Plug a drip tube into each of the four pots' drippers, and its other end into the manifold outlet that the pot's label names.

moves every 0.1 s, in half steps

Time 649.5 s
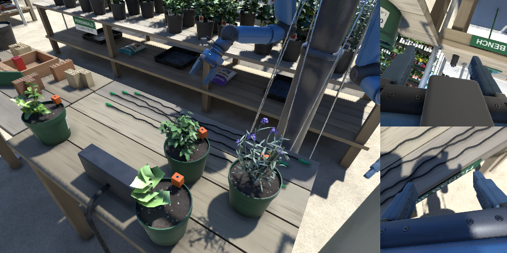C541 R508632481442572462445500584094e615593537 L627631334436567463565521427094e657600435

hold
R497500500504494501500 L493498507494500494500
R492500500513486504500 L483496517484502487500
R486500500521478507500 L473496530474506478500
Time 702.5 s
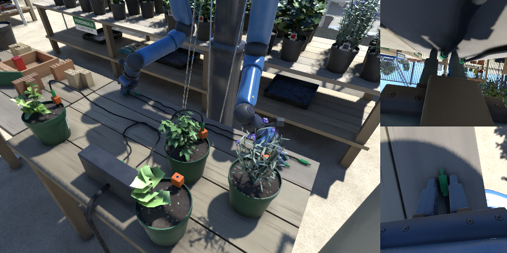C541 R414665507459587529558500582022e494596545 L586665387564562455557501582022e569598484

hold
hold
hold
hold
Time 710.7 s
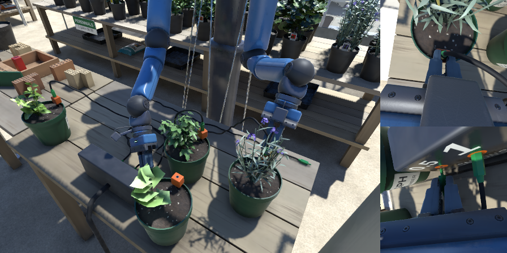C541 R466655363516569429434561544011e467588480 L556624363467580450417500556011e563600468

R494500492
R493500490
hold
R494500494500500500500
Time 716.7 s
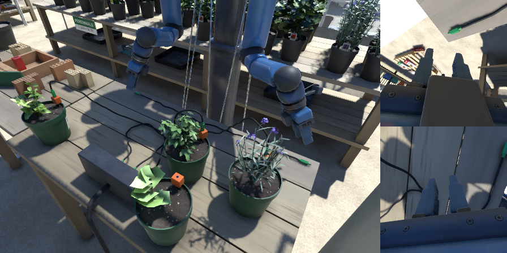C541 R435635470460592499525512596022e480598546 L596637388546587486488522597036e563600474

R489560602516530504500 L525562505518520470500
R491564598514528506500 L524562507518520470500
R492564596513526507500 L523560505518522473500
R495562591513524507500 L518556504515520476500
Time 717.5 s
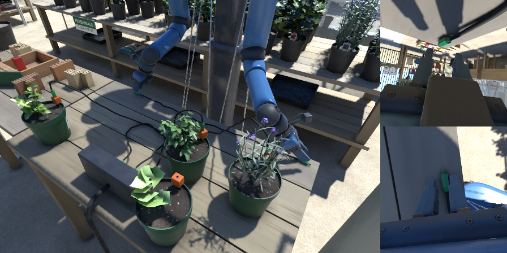C541 R432658504458587527554500584022e490592559 L604658389570570488517500599036e564600474

hold
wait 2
L500500500
R500498500
L501500501
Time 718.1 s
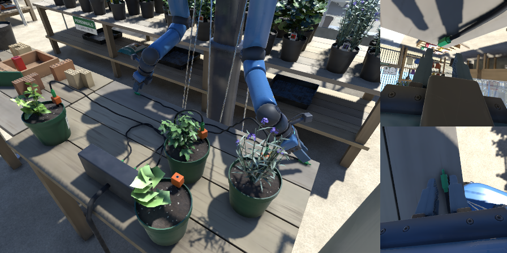C541 R432658504458586527554500584022e490592559 L604658389570571488517500599036e564600474

hold
hold
hold
R499514501 L503512500
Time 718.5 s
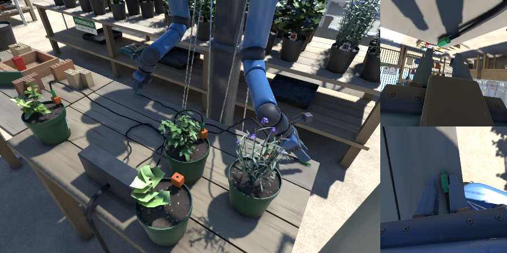C541 R432658504458586527554500584022e490592559 L605658390570571488517500599036e564600475

R497530503499502499500 L506526500
R497534500 L507530499
R497530500500502500500 L504528499
R499518501 L503516500
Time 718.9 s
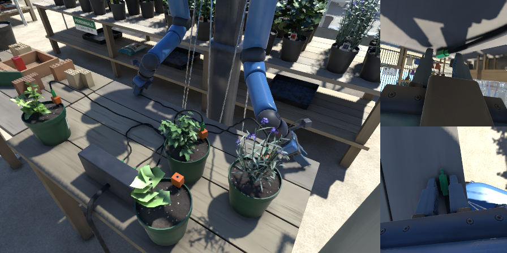C541 R432665505459587528555500583022e490593558 L606665389570571488517500599036e563600473

hold
R501500501
R501500501500500500478 L499500501500500500464
hold
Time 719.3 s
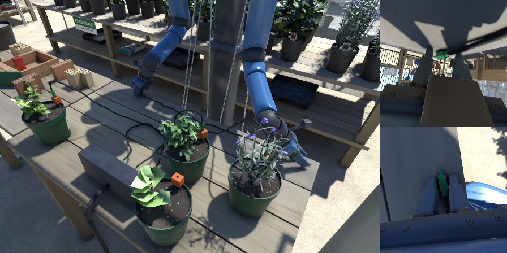C541 R432666505459587528556500583022e490593557 L606665389570571488517500599035e563600473

L500500500
hold
hold
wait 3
R500500500500500500510
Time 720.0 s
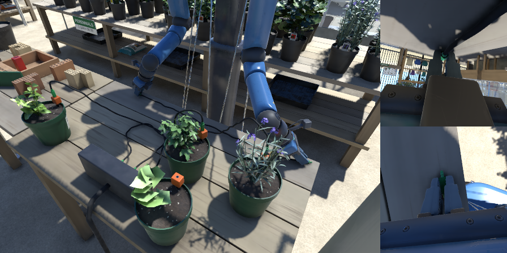C541 R432666505459587528556500583011e490593557 L606665389570571488517500599011e563600473

R500500500500500500507
hold
hold
hold
hold
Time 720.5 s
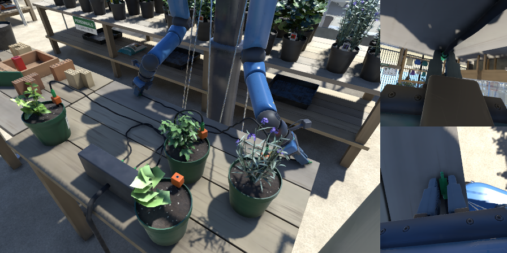C541 R432666505459587528556500583018e490593557 L606665389570571488517500599011e563600473

R501500499
R504500496
R507500496500500500482
hold
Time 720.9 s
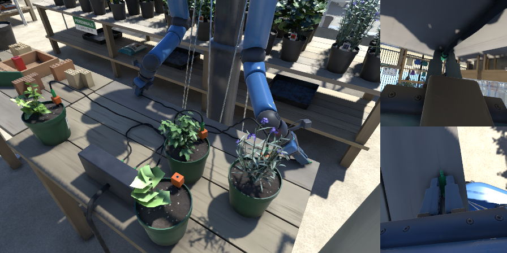C541 R433666504459587528556500583011e489593558 L606665389570571488517500599011e563600473

hold
hold
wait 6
R506482497 L493476504
R508462491500498500500 L484452507499498501500
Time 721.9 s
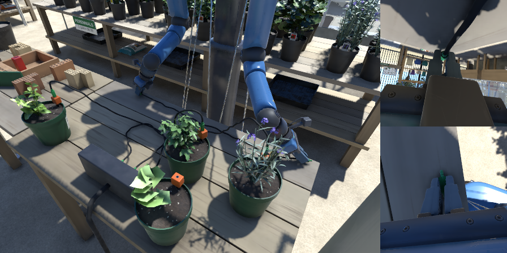C541 R433663503459587528555500583011e488593558 L605661390570571488516500599011e563600474

R505448477500492500500 L473430507493494501500
R500438460500486500500 L463414506484488502500
R493434445500480503500 L456406502477486503500
R487434436500478503500 L453402499475486506500
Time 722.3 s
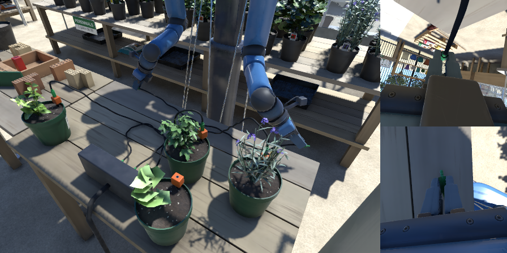C541 R433649494454586522545500589011e485594557 L597642391569570484508514599011e565599479

R485436432500476503500 L450404499473486510500
R485438429501474504500 L448404496472488512500
R487440428501472504500 L443406495469490514500
R487442425501472504500 L438410492468492519500
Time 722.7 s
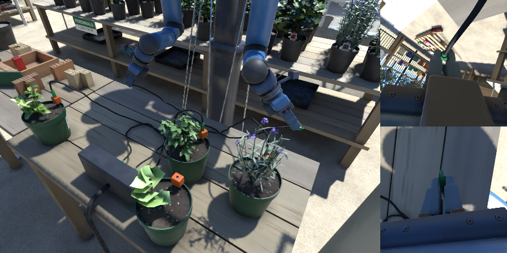C541 R430636478449585513526500597011e480597549 L584621390564573474498536593011e567599480

R488448421501470504500 L431416485468494521500
R490456417501468504500 L425420479469496526500
R491464412501466504500 L415430472471498530500
R491472407500464506500 L408440465472500534500
